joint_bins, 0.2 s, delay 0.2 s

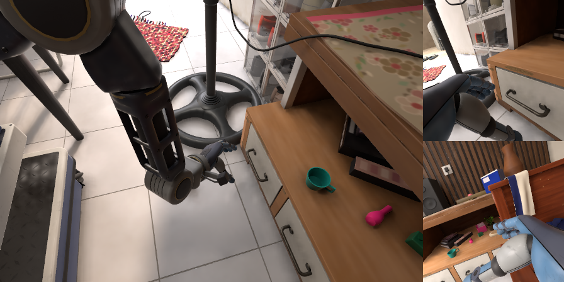R joints 92 48 30 137 93 60 -109, 526 -324 450, 56 77 -29, 83 -55 13, 81, tips 13 -10 103, 18 89 104, 3 90 105, -11 90 102. L joints -6 71 13 106 49 -64 35, 759 87 213, 63 -12 -77, -34 -93 -13, 78, tips 13 6 104, 18 -85 105, 3 -84 105, -10 -85 102. Torso joints 20. Camera 621 -202 748, 16 57 -81, 96 -27 0

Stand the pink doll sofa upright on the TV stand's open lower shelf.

128 128 128 128 128 128 128 255 128 128 128 128 128 128 128 128 128 128 128 128 126 148 130 123 146 110 149 254 128 129 128 128 127 128 128 126 128 128 127 128 128
